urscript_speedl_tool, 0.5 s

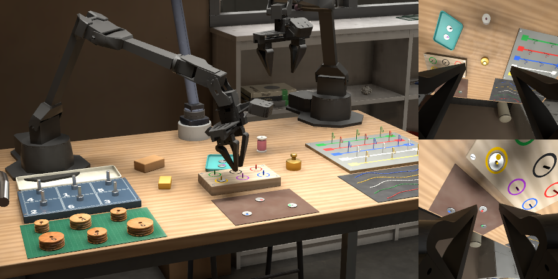R 61 533 1533, 24 97 -10, 38 0 92, 32. L 185 364 1785, 3 100 -1, 89 -3 45, 66. Camera 611, 0 29 96, 100 1 0

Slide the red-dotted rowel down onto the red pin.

speedl(in_tool([-0.092, -0.033, 0.087, 0.01, 0.00, 0.05]), a=5) # right
rq_move(133) # right
speedl(in_tool([0.000, 0.000, -0.001, 0.00, 0.00, 0.00]), a=5) # left
rq_move(0) # left
